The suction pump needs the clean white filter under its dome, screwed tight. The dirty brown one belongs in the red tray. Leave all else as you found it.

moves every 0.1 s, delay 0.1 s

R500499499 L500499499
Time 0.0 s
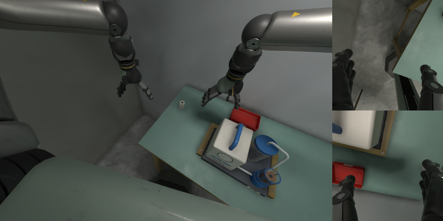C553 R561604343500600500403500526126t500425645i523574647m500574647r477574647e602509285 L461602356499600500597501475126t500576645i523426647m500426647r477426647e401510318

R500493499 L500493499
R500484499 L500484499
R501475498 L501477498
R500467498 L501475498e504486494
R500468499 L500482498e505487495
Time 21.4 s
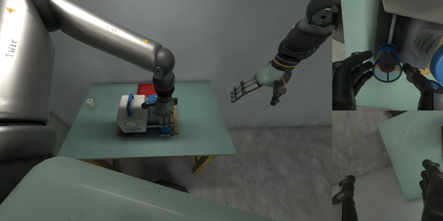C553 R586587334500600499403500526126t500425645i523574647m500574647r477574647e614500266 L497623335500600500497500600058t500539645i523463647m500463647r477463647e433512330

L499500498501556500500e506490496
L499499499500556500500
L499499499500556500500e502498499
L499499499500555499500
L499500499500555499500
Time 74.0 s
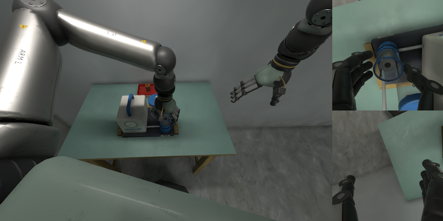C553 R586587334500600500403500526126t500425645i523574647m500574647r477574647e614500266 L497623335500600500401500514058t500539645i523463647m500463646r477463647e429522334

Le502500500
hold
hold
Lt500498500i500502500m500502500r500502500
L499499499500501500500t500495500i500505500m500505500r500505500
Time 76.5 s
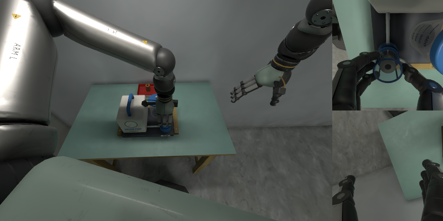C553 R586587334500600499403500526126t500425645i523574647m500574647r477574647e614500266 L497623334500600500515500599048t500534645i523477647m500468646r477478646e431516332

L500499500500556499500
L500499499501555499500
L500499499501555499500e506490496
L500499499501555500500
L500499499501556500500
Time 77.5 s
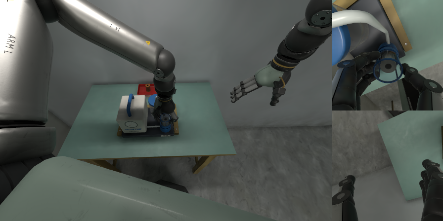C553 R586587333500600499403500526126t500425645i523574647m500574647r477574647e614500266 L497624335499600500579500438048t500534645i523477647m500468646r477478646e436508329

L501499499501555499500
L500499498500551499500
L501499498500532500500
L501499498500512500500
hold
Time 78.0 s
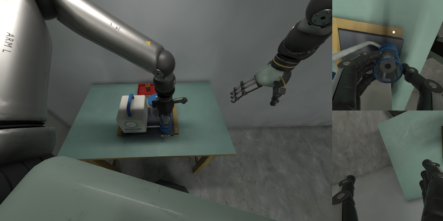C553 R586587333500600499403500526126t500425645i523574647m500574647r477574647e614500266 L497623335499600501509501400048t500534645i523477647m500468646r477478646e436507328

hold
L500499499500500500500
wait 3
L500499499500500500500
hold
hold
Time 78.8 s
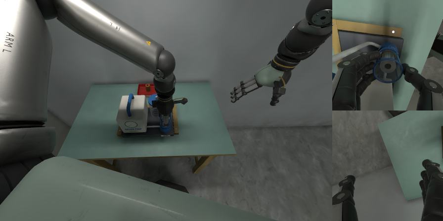C553 R586587333500600499403500526126t500425645i523574647m500574647r477574647e614500266 L497623335499600501508501400048t500534645i523477647m500468646r477478646e437507328

hold
Li500513496r500511497
L500499499500498500500t500489498i500506498m500506499r500505499
L500499498499496499500t500501500i500500501m500500501r500500501
L500499498499496499500i500499500m500499500r500499500
L500499498499497500500t500501500
L500499498500497500500i500500499m500500499r500499499
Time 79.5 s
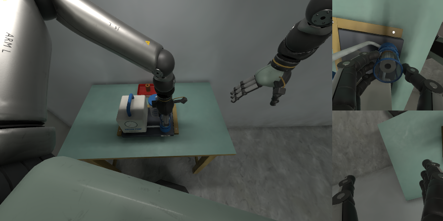C553 R586587334500600499403500526126t500425645i523574647m500574647r477574647e614500266 L497623335500600500512500401051t500536645i523476647m500466647r477476647e436507328

L500499499500493500500t500501500i500499500m500499500
L500499499500474500500t500505500i500494500m500495500r500495500
L499500499500455500500t500507500i500488500m500493500r500489500
L499500499500446500500t500506500i500488500m500495500r500486500
L499499499500445500500t500502500i500492500m500499500r500491500e496509504
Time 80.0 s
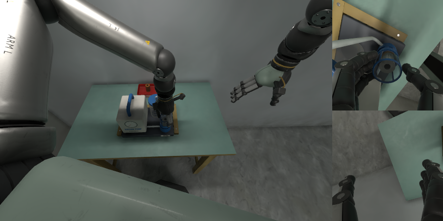C553 R586587333500600499403500526126t500425645i523574647m500574647r477574647e614500266 L497623335500600500549500413059t500539645i523471647m500462647r477471647e434509329

L499499499500443500500t500499500m500502500r500497500
L499499499500444500500t500497500m500503500
L500500499499444500500e497510504
L499500499499444500500
L499499499500445500500
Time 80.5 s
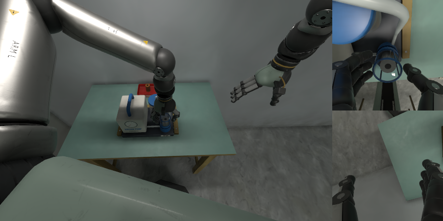C553 R586587334500600499403500526126t500425645i523574647m500574647r477574647e614500266 L497623334500600500600500498060t500540645i523463647m500462647r477463647e432514331

L499499499500445500500
L500500499500444500500e499508503
L500500500500445500500
L499499499499445500500
L499499499499444500500
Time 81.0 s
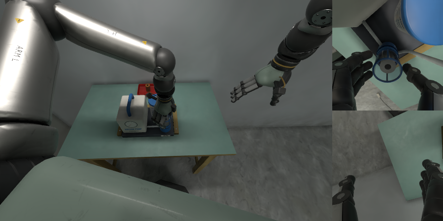C553 R586587334500600500403500526126t500425645i523574647m500574647r477574647e614500266 L497623335500600500553500585058t500539645i523463647m500463647r477463647e430519333

L499499500500444500500e500507502
L500500499500445500500
L500499499500444500500
L500499499499444500500e502498500
L499499499499445500500e502495499
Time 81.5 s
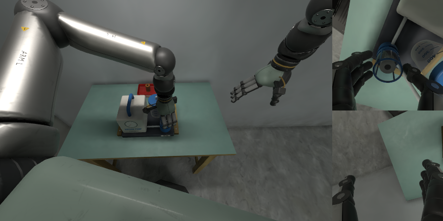C553 R586587334500600499403500526126t500425645i523574647m500574647r477574647e614500266 L497623334500600500452500588058t500539645i523463647m500463647r477463647e428524334

L499499499500445500500
L499500499500445500500e501504501
L499500499499448500500e503495499
L500499499499466500500
L500499499500488500500
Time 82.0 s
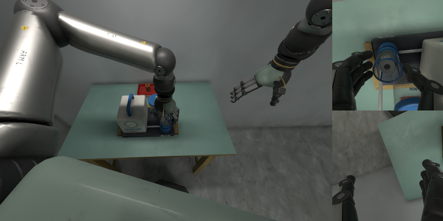C553 R586587333500600499403500526126t500425645i523574647m500574647r477574647e614500266 L497623334500600500400500506058t500539645i523463647m500463647r477463647e429523334

hold
hold
L499499499500501500500t500498500i500502500m500502500r500502500
L500499499500502500500t500495500i500505500m500505500r500505500
hold
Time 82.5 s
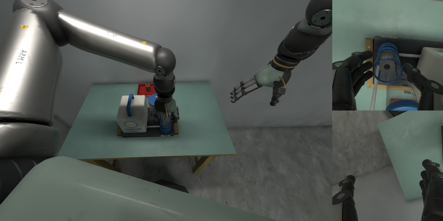C553 R586587333500600499403500526126t500425645i523574647m500574647r477574647e614500266 L497623334500600500400500496057t500538645i523464647m500463647r477464647e429523334

L500499499500501500500t500495500i500506500m500505500r500505500
L499499499500502500500t500500499i500506500m500505500r500505500
Lt500501500i500506500m500501500r500505500
L499500499500502500500i500506500r500505500
Li500506500r500505500
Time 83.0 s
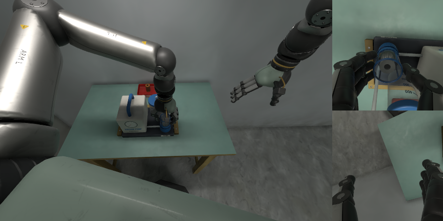C553 R586587333500600499403500526126t500425645i523574647m500574647r477574647e614500266 L497623334500600500400500499052t500537645i523472647m500467647r477471647e429522334

L499499499500501500500i500506500r500505500
L499499499500502500500i500506500r500505500
Li500503500r500505500
L499500499501505500500i500501499r500502500
L499500499501524500500t500491499i500506498m500505499r500504499e502495499
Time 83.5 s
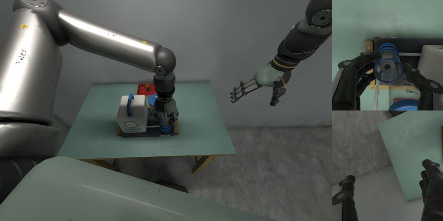C553 R586587333500600499403500526126t500425645i523574647m500574647r477574647e614500266 L497623334500600500400500502052t500537645i523477648m500467647r477476647e429522334

L499499499500545500500t500482496i500511496m500510498r500508497
L499499499500554500500t500475493i500515495m500513497r500512496e504490497
L499499499500555499500m500513497r500512496
L499499499500556499500t500476493i500515495m500514497r500513496
L500499499501555500500e506490497
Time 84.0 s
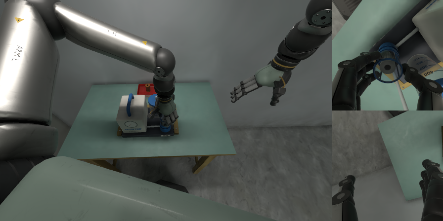C553 R586587333500600499403500526126t500425645i523574647m500574647r477574647e614500266 L497623334500600500437500578048t500534644i523478647m500468646r477478646e430518333

L500499499501555500500
L500499499501556500500
L500499500501557500500e505491497
L500499500500556500500
L500499499500556500500
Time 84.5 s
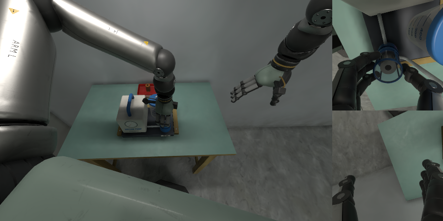C553 R586587334500600499403500526126t500425645i523574647m500574647r477574647e614500266 L497624334500600500535500594047t500534644i523478646m500468646r477478646e433513331

L500499499501556499500e506490496
L500499499501555499500
L501499499501556499500
L501499499501555500500e501502501
L501499499501555500500
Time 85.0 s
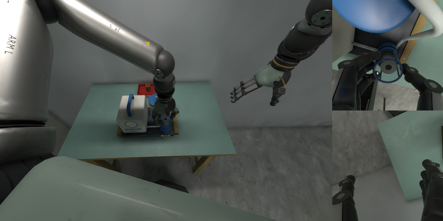C553 R586587334500600499403500526126t500425645i523574647m500574647r477574647e614500267 L497624335500600500598500518048t500534644i523478646m500468646r477478646e435509329

L501499499500557499500
L501499499500556499500e499502501
L501499498500556499500
L500499498500556499500
L501499498500556500500
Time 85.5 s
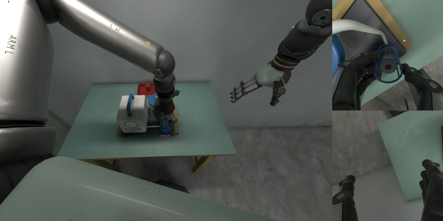C553 R586587333500600499403500526126t500425645i523574647m500574647r477574647e614500266 L497624335500600500564500423047t500534644i523478646m500468646r477478646e436509329

L501499498500552500500
L500499498500532499500
L500499498500512499500
hold
hold
